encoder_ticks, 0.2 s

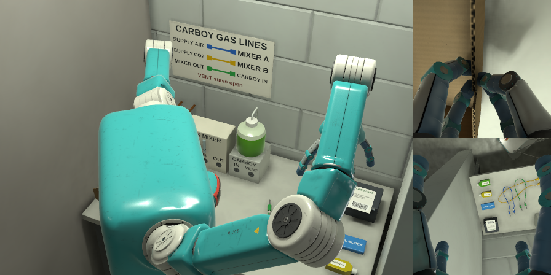R joints 127 63 -75 86 131 -115 -28, 362 -210 708, 0 0 -100, 0 100 0, 126, tips 0 -73 123, 72 0 123, 0 72 123, -72 0 123. L joints 30 91 -125 129 -11 -36 41, 18 454 77, -1 0 -100, -42 91 0, 2, tips 0 -1 120, 15 0 123, 0 -17 123, -9 0 121. Torso joints 630. Base. Camera -12 -948 1426, 12 77 -63, 99 -16 -2
3493,2760,1195,3032,3535,735,1726,126,0,-73,123,72,0,123,0,72,123,-72,0,123,2385,3088,621,3515,1918,1638,2520,2,0,-1,120,15,0,123,0,-17,123,-9,0,121,630,0,0,2048

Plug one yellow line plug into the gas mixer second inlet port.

3493,2760,1195,3031,3536,734,1726,126,0,-73,123,72,0,123,0,72,123,-72,0,123,2353,3084,628,3521,1884,1620,2448,0,0,-15,109,2,1,116,-1,-3,117,4,0,114,629,0,0,2048
